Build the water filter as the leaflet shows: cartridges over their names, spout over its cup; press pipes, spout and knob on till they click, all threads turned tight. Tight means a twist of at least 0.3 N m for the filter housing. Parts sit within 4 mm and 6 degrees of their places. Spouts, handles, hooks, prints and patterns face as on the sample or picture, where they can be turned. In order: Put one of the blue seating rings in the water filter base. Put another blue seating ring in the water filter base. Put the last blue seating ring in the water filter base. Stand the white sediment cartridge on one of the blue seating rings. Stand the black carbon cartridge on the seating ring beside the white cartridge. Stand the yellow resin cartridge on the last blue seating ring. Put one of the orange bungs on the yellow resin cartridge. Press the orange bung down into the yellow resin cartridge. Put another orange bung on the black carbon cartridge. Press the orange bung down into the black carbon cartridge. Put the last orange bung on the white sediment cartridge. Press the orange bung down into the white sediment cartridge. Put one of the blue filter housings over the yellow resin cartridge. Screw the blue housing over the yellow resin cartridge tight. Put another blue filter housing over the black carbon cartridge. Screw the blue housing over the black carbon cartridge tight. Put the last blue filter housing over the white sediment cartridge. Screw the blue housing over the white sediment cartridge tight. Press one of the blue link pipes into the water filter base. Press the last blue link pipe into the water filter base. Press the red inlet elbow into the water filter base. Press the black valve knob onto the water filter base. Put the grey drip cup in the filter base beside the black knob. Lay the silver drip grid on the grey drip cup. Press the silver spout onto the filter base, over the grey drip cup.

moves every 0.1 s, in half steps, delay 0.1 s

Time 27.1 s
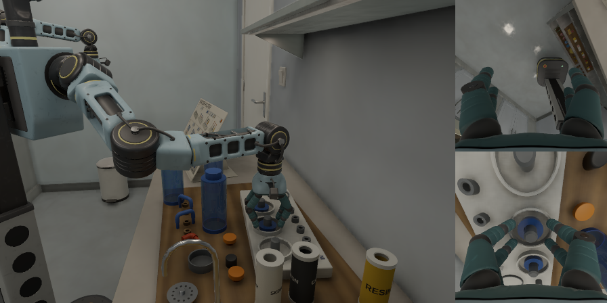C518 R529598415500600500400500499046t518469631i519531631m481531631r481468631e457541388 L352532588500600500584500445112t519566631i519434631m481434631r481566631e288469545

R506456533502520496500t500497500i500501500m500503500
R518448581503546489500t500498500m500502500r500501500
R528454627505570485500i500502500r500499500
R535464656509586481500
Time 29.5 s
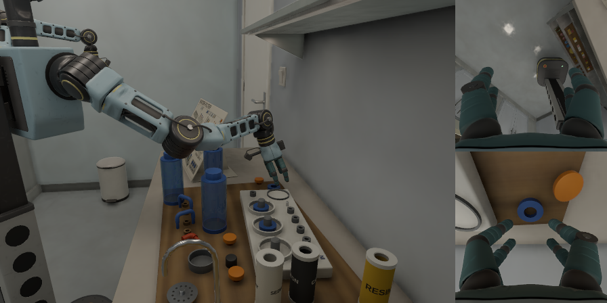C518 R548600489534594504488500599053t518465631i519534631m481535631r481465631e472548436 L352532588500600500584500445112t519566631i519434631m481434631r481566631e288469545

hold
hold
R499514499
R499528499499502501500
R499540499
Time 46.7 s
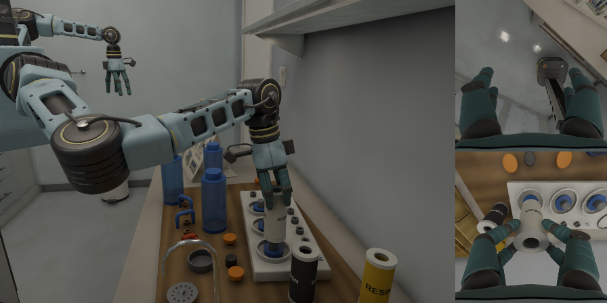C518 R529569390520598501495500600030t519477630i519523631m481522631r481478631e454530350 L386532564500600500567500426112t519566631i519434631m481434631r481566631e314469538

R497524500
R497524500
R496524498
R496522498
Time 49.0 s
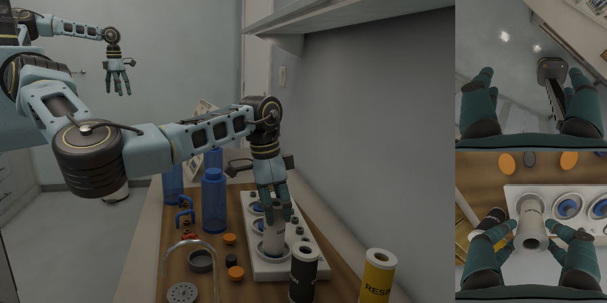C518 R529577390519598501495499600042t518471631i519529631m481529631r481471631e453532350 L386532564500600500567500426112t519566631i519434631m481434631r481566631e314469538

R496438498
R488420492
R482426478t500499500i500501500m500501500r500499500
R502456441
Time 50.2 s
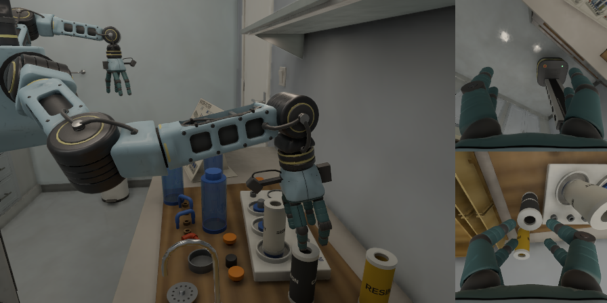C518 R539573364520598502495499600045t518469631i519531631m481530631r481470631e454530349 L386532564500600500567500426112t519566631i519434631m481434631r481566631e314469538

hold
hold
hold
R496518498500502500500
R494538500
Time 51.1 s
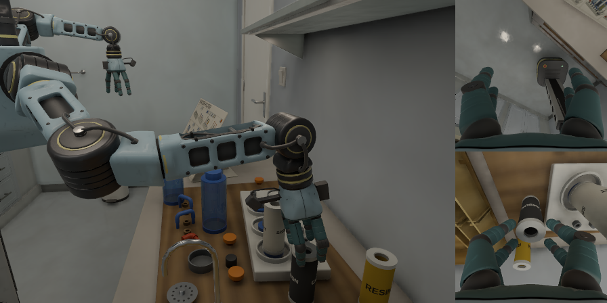C518 R539582364521598501496500600045t518469631i519531631m481530631r481470631e453532349 L386532564500600500567500426112t519566631i519434631m481434631r481566631e314469538

R497524500
R497510500
hold
Rt500506500i500495500m500495500r500506500
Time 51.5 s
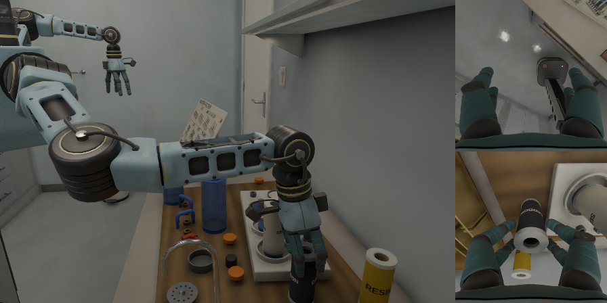C518 R539587364521598501496500600045t518469631i519531631m481530631r481470631e452534350 L386532564500600500567500426112t519566631i519434631m481434631r481566631e314469538

Rt500512500i500489500m500489500r500512500
Rt500512500i500489500m500488500
Rt500501500i500498500m500498500r500502500
Rt500505497i500491497m500490497r500508497
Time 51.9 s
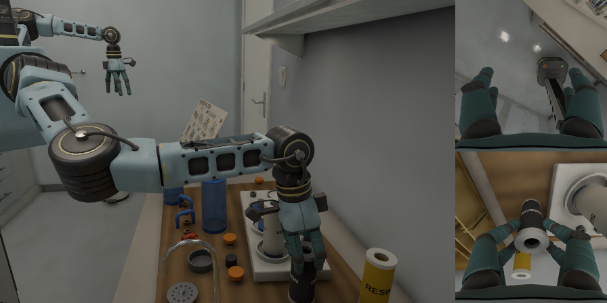C518 R539587364521598501496500600032t518477632i519525631m481525632r481477631e452534350 L386532564500600500567500426112t519566631i519434631m481434631r481566631e314469538

Rt500511495i500482494m500480493r500517494
Rt500515494i500478492m500476491r500522491
hold
Rm500479492
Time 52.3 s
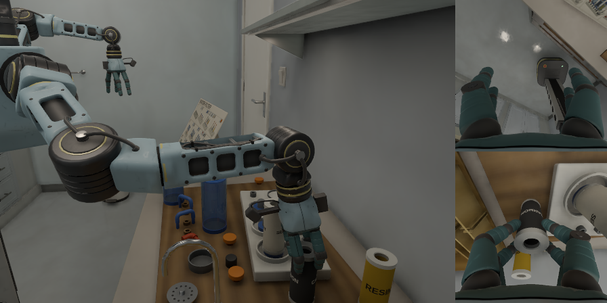C518 R539587364521598501496500600029t519478630i519523630m481523631r481478630e452534350 L386532564500600500567500426112t519566631i519434631m481434631r481566631e314469538

hold
hold
R497466500
R500432503
R512406522
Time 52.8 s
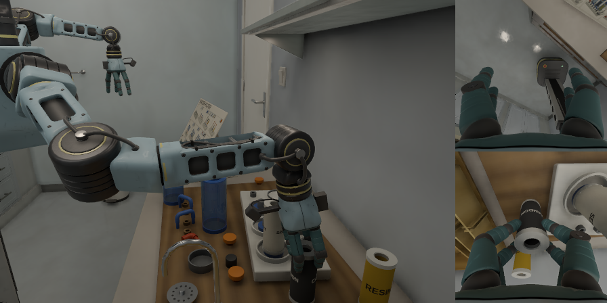C518 R539585364521598501496500600029t519478630i519523630m481523631r481478630e452533350 L386532564500600500567500426112t519566631i519434631m481434631r481566631e314469538

R525402545
R531422572
R529450587
R523470596
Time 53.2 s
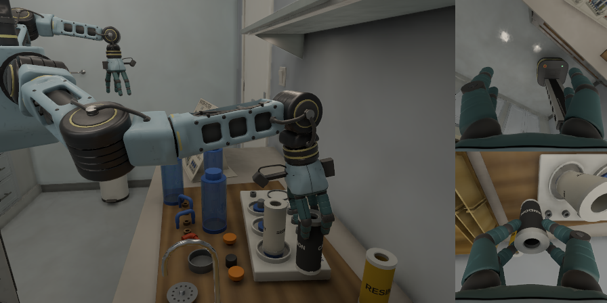C518 R543572371521598501495500600029t519478630i519523630m481523631r481478630e457526351 L386532564500600500567500426112t519566631i519434631m481434631r481566631e314469538

R514476610
R504472628
R483474641
R458478646
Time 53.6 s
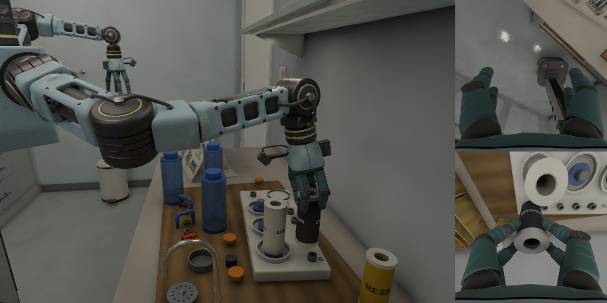C518 R546568389520598501496500600029t519478630i519523630m481523631r481478630e464524358 L386532564500600500567500426112t519566631i519434631m481434631r481566631e314469538

R420478634
R391478615
R398496578
R426520544t500512496m500478491
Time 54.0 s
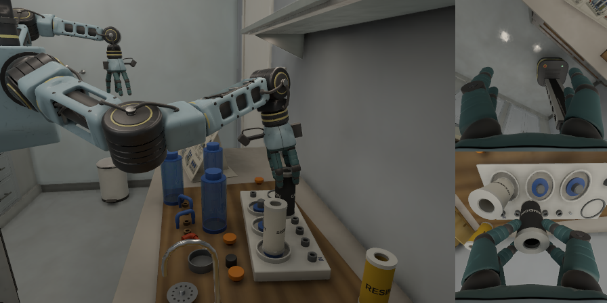C518 R535565410522598500496501600029t519478630i519523630m481523631r481478630e465527362 L386532564500600500567500426112t519566631i519434631m481434631r481566631e314469538

R460528518
hold
R493510501
hold
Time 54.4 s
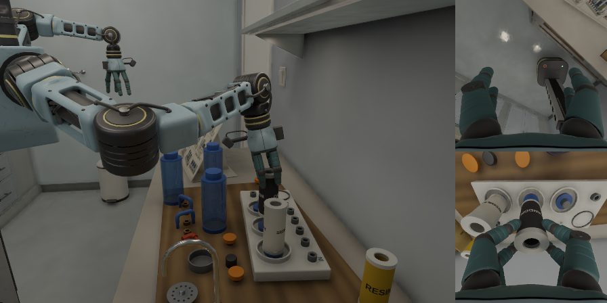C518 R528568414521598501496500600029t519478630i519523630m481523630r481478630e464528359 L386532564500600500567500426112t519566631i519434631m481434631r481566631e314469538

hold
hold
hold
R496510498
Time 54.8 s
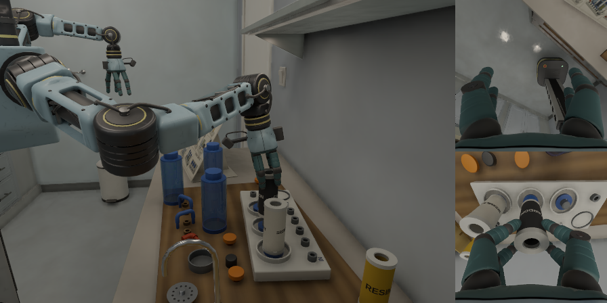C518 R528569414521598501496500600029t519478630i519523630m481523630r481478630e463528359 L386532564500600500567500426112t519566631i519434631m481434631r481566631e314469538

R493520498499498501500
R493530498
R494530500
R496532498t499511497i501479492m501479492r501520493
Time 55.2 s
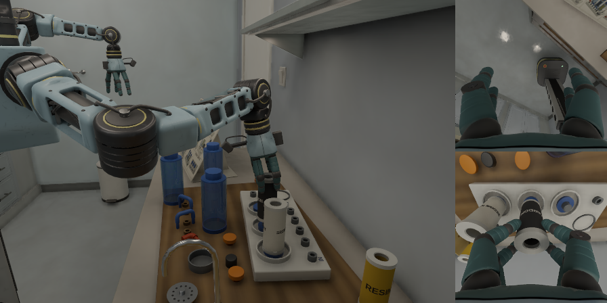C518 R528572414520598501495500600029t519478630i519523630m481523630r481478630e463528359 L386532564500600500567500426112t519566631i519434631m481434631r481566631e314469538

R496530498
R497522497
hold
hold
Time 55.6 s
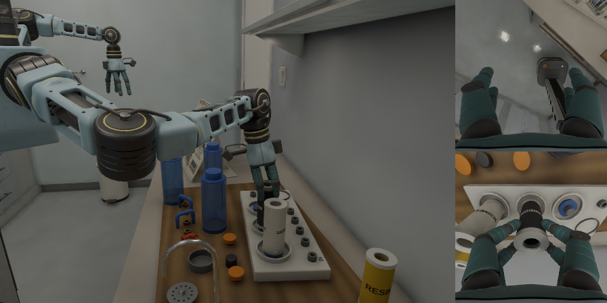C518 R528577414520598501495500600029t519478630i519523630m481523630r481478630e463530359 L386532564500600500567500426112t519566631i519434631m481434631r481566631e314469538

hold
R497500500t500509498i501485495m501484495r501516495
Rt500503500i500495499m500494499r500505499
Rt500499500i500501500m500501500r500499500
Rt500497500i500503500m500503500r500497500
Rt500496500i500504500m500504500r500496500
hold
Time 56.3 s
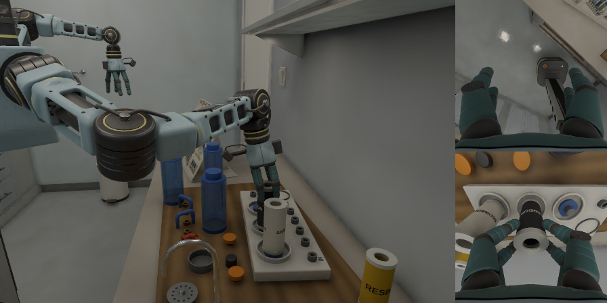C518 R528577414520598501495500600033t519476631i519524630m481525631r481475631e463530359 L386532564500600500567500426112t519566631i519434631m481434631r481566631e314469538

Rt500498500m500503500
Rr500498500
Rt500498500i500502500r500498500
Rm500501500
hold
Ri500502500m500501500r500499500
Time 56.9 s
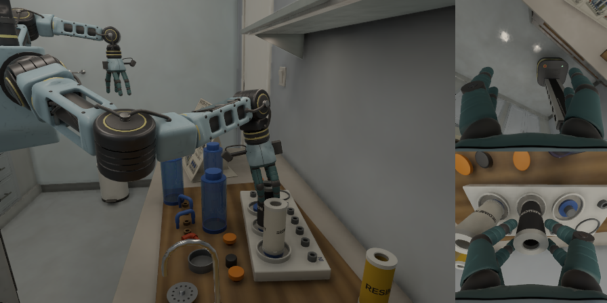C518 R528577414520598501495500600042t519471631i519529630m481529631r481471631e463530359 L386532564500600500567500426112t519566631i519434631m481434631r481566631e314469538

Ri500501501
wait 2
R499464499
R499432499
R502402493500502497500t500499500
R508398482499504496500i500501500m500501500r500499500
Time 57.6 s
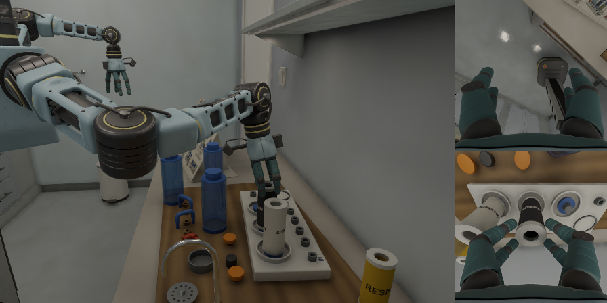C518 R528571414520598501495500600042t519471631i519530631m481529631r481471631e463529359 L386532564500600500567500426112t519566631i519434631m481434631r481566631e314469538

R530434450498508489500
R558478416496514481500t500499500m500502500r500498500
R581518393497516476500i500501500e482468465
R595530382497518473500t500498500i500501500e484480474
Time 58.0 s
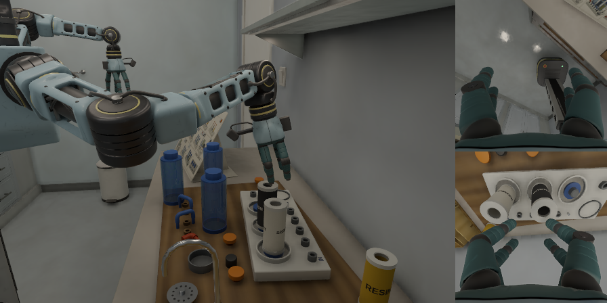C518 R534562406526596498500502600044t519470631i519530631m481530631r481470631e463523357 L386532564500600500567500426112t519566631i519434631m481434631r481566631e314469538

R601528376495518472500e491486484
R605520372496518469500i500502500m500501501e495496491
R603520369496518469500e499506499
R603522367496518469500t500499500m500501500r500498500
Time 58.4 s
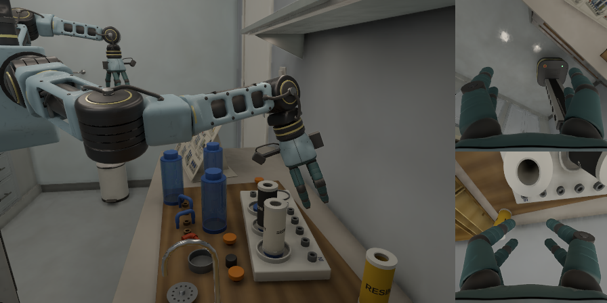C518 R550566386539592494510503599047t519468631i519531631m481531631r481469631e461520353 L386532564500600500567500426112t519566631i519434631m481434631r481566631e314469538

R604512362497518467500m500501500
R603502367498518469500
R578512395498514474500
R549528433498510483500
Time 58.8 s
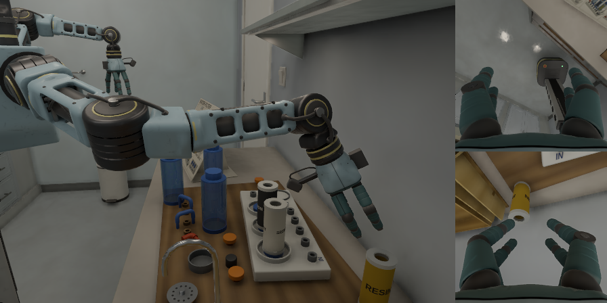C518 R567568365553584489520501598048t519468631i519532631m481532631r481468631e462524356 L386532564500600500567500426112t519566631i519434631m481434631r481566631e314469538

R522530468
R508520488
hold
hold
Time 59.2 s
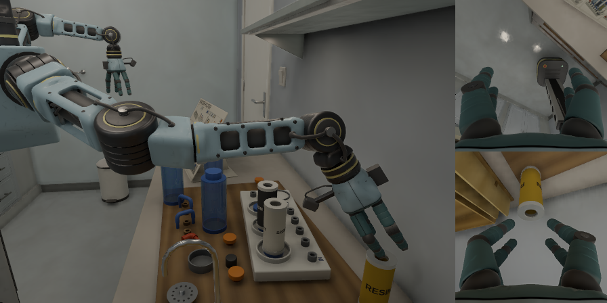C518 R572572359557581487522500597048t519468631i519532631m481532631r481467631e464527360 L386532564500600500567500426112t519566631i519434631m481434631r481566631e314469538

hold
hold
R496522501
R496546501500500497500
R496568501
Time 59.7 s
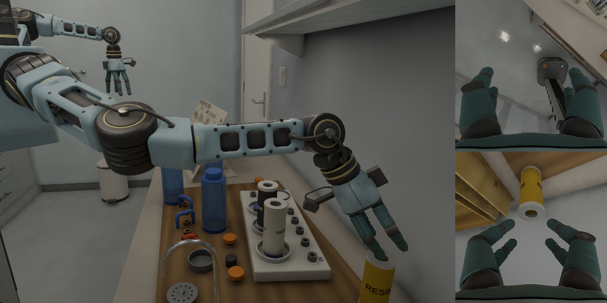C518 R572573359557581486523500597048t519468631i519532631m481532631r481467631e464528360 L386532564500600500567500426112t519566631i519434631m481434631r481566631e314469538

R496574501
R496566501
R496550501
R497530500
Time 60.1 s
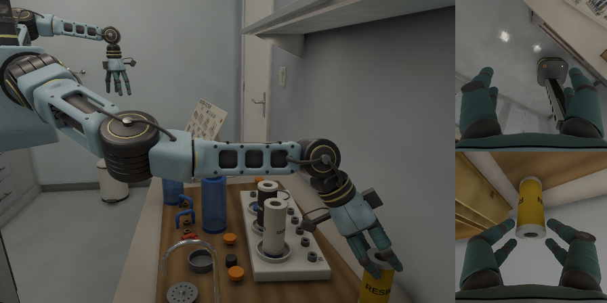C518 R572584359558581487523500597048t519468631i519532631m481532631r481467631e464532362 L386532564500600500567500426112t519566631i519434631m481434631r481566631e314469538

hold
hold
Rt500505500i500494500m500494500r500506500
Rt500512500i500488500m500488500r500512500
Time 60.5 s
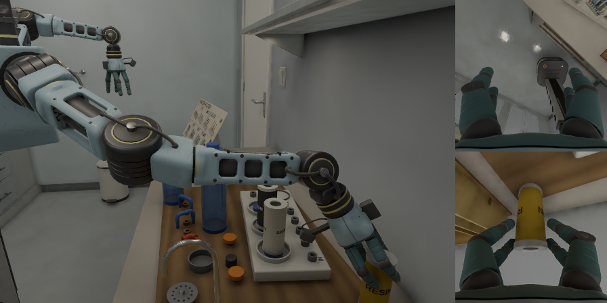C518 R572588359558581486523500597048t519468631i519532631m481532631r481467631e464534364 L386532564500600500567500426112t519566631i519434631m481434631r481566631e314469538

hold
Rt500502500i500496499m500496499r500504500
Rt500505498i500489496m500490496r500509497
Rt500510496i500480493m500482493r500517494
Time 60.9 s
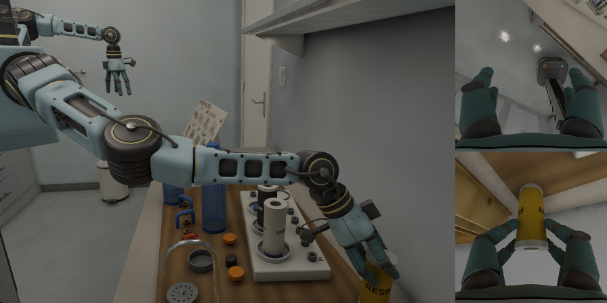C518 R572588359558581486523500597036t519474631i519527632m481526632r481474631e464534364 L386532564500600500567500426112t519566631i519434631m481434631r481566631e314469538

Rt500513496i500478493m500480493r500520493
hold
Ri500480493
hold
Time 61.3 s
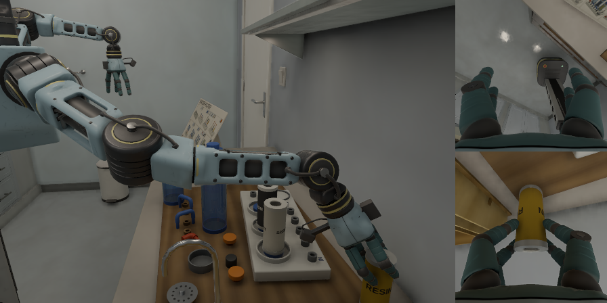C518 R572588359558581486523500597034t519475630i519525631m481524630r481475630e464534364 L386532564500600500567500426112t519566631i519434631m481434631r481566631e314469538

hold
R490472512
R483448532
R468434571t499513496i500479492m500480493r500520493
R452434607i500478492m500479493r500521493
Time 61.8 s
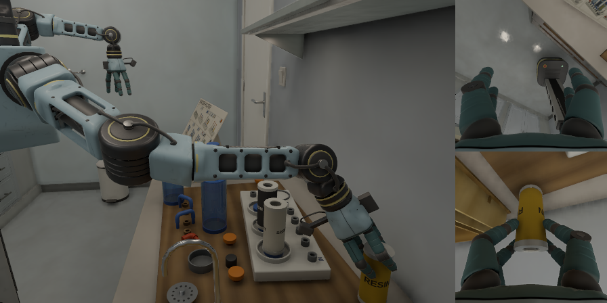C518 R571584361558581486523500597034t519475630i519525631m481524630r481475630e463533362 L387532564500600500567500426112t519566631i519434631m481434631r481566631e314469538

R443440629
R437442635
R437448635
R434454635
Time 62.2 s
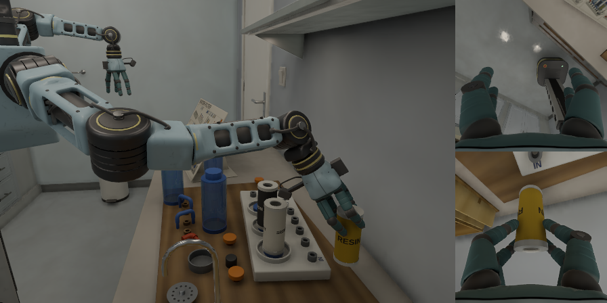C518 R563575381558580486523501597033t519475630i519525630m481524630r481476630e461529357 L386532564500600500567500426112t519566631i519434631m481434631r481566631e314469538

R433458636
R431458637
R428460637
R427460636
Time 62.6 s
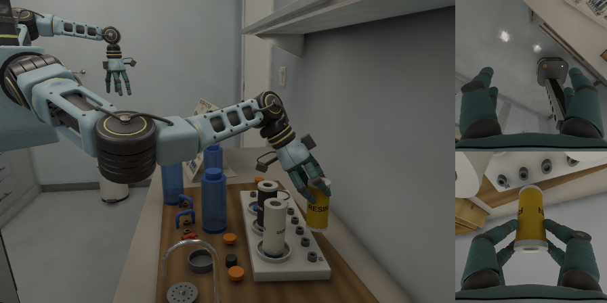C518 R553569402558580486523501597033t518475630i519525630m481524630r481476630e462531359 L386532564500600500567500426112t519566631i519434631m481434631r481566631e314469538

R423470634
R417478634
R402486632
R389494625
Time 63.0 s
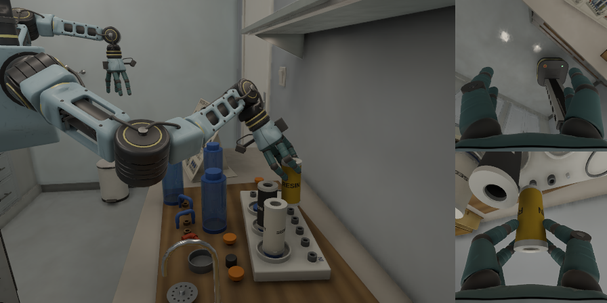C518 R541565423558580486523501597033t518475630i519525630m481524630r481476630e465537369 L386532564500600500567500426112t519566631i519434631m481434631r481566631e314469538

R403518593
R430540557
R462540524
hold
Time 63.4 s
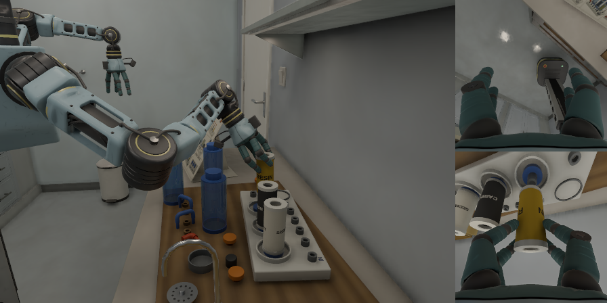C518 R527568437558580486523500597033t518475630i519525630m481524630r481476630e466543377 L386533564500600500567500426112t519566631i519434631m481434631r481566631e314469538

hold
hold
hold
hold
R497508500500500503500
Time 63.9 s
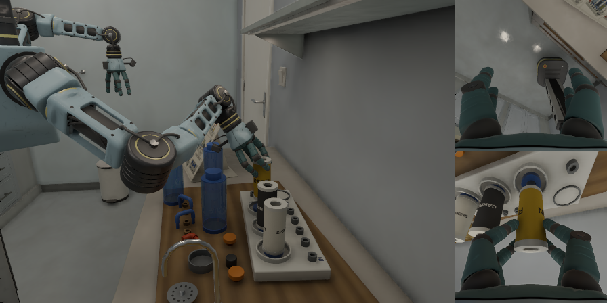C518 R526570438558581486523500597033t518475630i519525630m481524630r481476630e465544377 L386532564500600500567500426112t519566631i519434631m481434631r481566631e314469538

R497520500503500506500
R497528500
R499530499
R499530499
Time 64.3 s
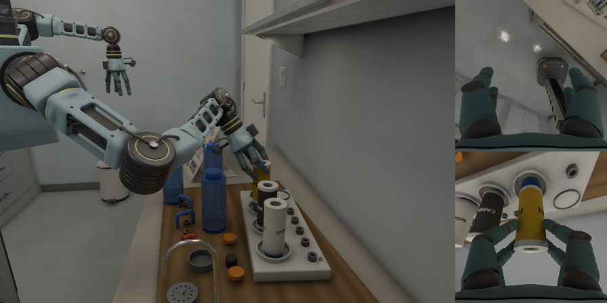C518 R526573438556582487523500597033t518475630i519525630m481524630r481476630e465545377 L386532564500600500567500426112t519566631i519434631m481434631r481566631e314469538

R497530500
R497520500
hold
hold
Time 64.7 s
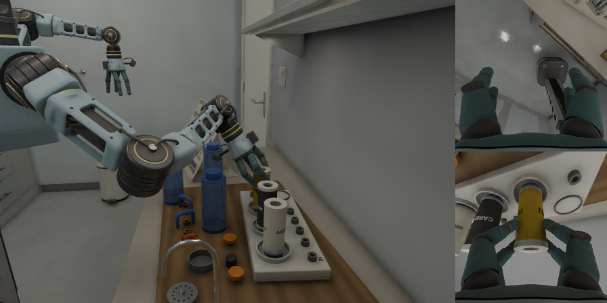C518 R526578438556582487523500597033t518475630i519525630m481524630r481476630e464546377 L386532564500600500567500426112t519566631i519434631m481434631r481566631e314469538

hold
Rt500510497i500483495m500485496r500516495
Rt500504499i500494499m500495499r500506499
Rt500499500i500501500m500501500r500499500
Rt500497500i500503500m500503500r500497500
Rt500496500i500504500m500504500r500496500
